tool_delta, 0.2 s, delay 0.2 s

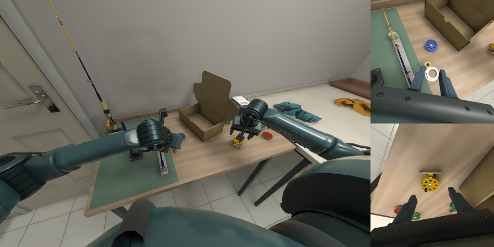R 272 445 423, 13 94 33, -93 -1 38, 73. L -51 398 340, 18 80 57, 95 1 -31, 31. Base. Head -17 41. Camera 518, 0 66 75, 100 0 0

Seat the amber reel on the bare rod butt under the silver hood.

R500497522501500505500 L500500500500500500494 B500500500
